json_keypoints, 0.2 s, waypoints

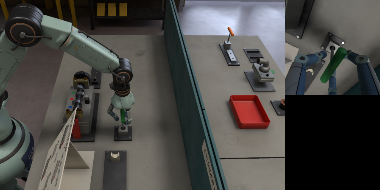R 484 36 107, 0 -1 -100, 100 -1 0, 34, tips 0 -25 146, 22 13 146, -21 12 147. Base. Camera 497 -758 977, 6 73 -68, 100 -6 3
{"arm": {"points": [484.8, 36.6, 226.7, 457.6, 36.3, 106.8, 511.3, 35.7, 106.7], "thumb": [0.0, -24.9, 146.2], "index": [21.5, 12.9, 146.3], "middle": [-21.3, 12.2, 146.6]}, "base": [0.0, 0.0, 0.000]}

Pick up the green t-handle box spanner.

{"arm": {"points": [484.8, 36.9, 226.8, 461.8, 36.2, 106.9, 507.2, 35.6, 106.8], "thumb": [0.0, -21.0, 146.2], "index": [18.6, 10.9, 146.2], "middle": [-16.8, 9.6, 146.7]}, "base": [0.0, 0.2, 0.000]}
